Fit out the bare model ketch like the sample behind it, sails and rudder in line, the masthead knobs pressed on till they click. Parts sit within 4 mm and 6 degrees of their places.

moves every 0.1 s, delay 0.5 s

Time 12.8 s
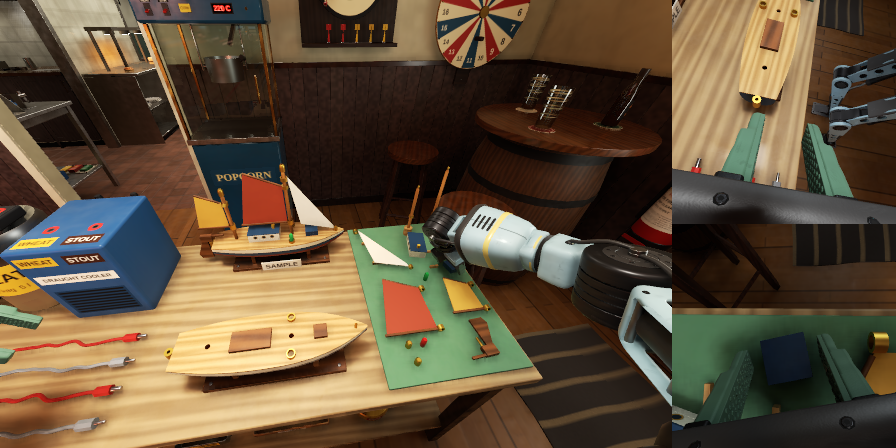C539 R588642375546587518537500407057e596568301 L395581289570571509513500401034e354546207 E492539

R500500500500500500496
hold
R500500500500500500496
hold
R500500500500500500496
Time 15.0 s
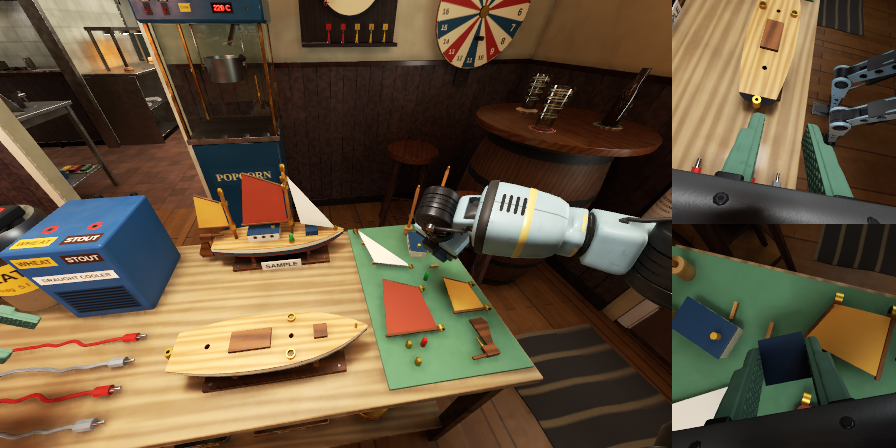C539 R567615362539587531561500421037e606554298 L395581289570571509513500401034e354546207 E492539

R453499472500482500500
R453502471500482500500
R453504471500482500500
R453506471500482500500
R453508471499482500500e470503510
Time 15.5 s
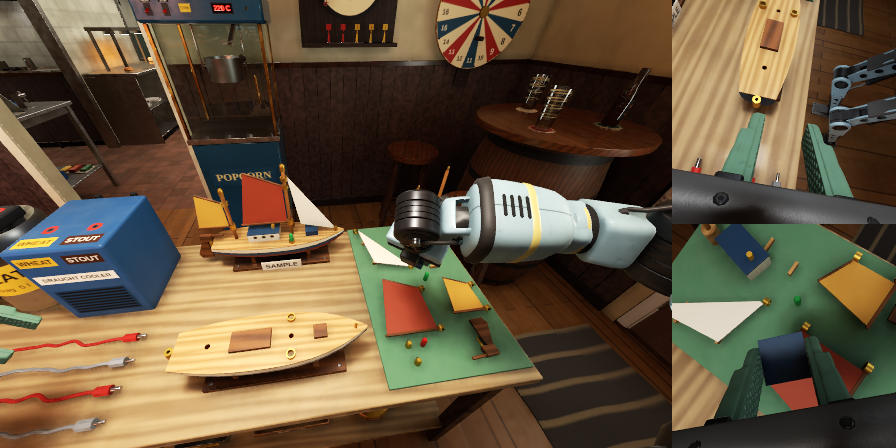C539 R544606347528587541583500444037e603550301 L395581289570571509513500401034e354546207 E492539

R453511471499482500500e468504509
R453512472500482500500e467507508
R456514472500483500500e466510506
R457514473500483501500e467509504
R465512477500486501500
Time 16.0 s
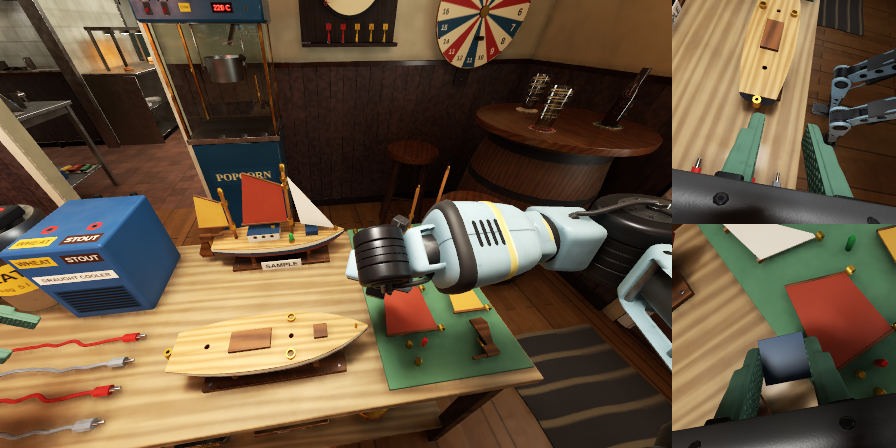C539 R519608331513587549597500475037e590551306 L395581289570571509513500401034e354546207 E492539

R476509484500491500500
R486505491500495500500
hold
hold
hold
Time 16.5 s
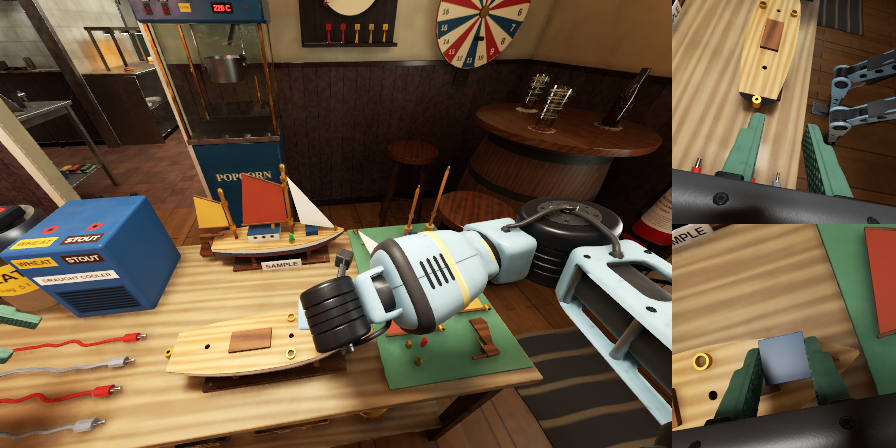C539 R495615316497587550600500507037e572555310 L395581289570571509513500401034e354546207 E492539

R500500500
hold
R500504500499500500500
R500507499
R501508500499500501500
